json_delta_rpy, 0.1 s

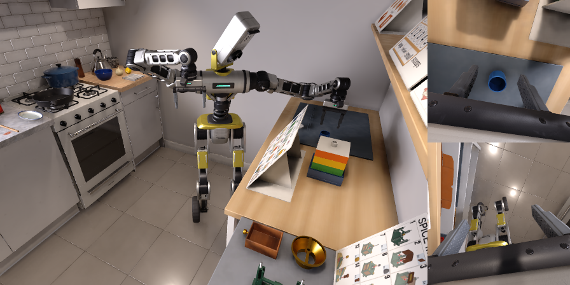R 364 -173 1185, 0 0 -100, 0 -100 0, 110. L 301 539 1034, 7 -5 -100, -54 -84 0, 70. Base. Camera 1391 -140 1632, -84 6 -53, 7 100 0

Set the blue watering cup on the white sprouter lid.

{"left": {"position": {"x": -18.1, "y": 7.4, "z": -14.2}, "rotation": {"roll": 0.5, "pitch": 1.1, "yaw": 0.0}}}
